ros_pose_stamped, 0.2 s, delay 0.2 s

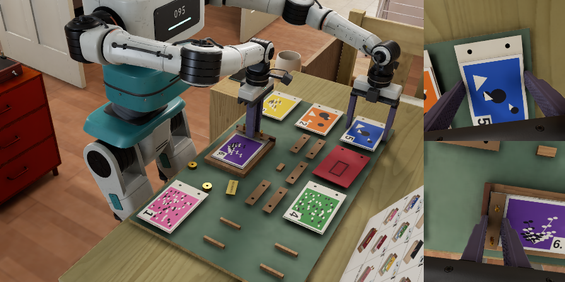R 354 74 54, 0 0 -100, -1 -100 0, 23. L 630 306 30, 0 0 -100, 100 -1 0, 103. Base. Camera 863 -970 844, -43 69 -58, 84 54 1
right_pose: {position: {x: 0.3538, y: 0.0741, z: 0.0543}, orientation: {x: 1.000, y: -0.006, z: -0.002, w: 0.001}}
right_gripper: {position: 0.0232}
left_pose: {position: {x: 0.6302, y: 0.3057, z: 0.0302}, orientation: {x: -0.712, y: -0.702, z: 0.000, w: 0.000}}
left_gripper: {position: 0.1027}
base: {forward: 0.0000, left: 0.0000, turn_left: 0.000}

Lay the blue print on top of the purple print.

right_pose: {position: {x: 0.3538, y: 0.0741, z: 0.0523}, orientation: {x: 1.000, y: -0.002, z: -0.002, w: 0.000}}
right_gripper: {position: 0.0133}
left_pose: {position: {x: 0.6303, y: 0.3059, z: 0.0308}, orientation: {x: -0.712, y: -0.702, z: -0.001, w: 0.000}}
left_gripper: {position: 0.1011}
base: {forward: 0.0001, left: 0.0000, turn_left: 0.000}
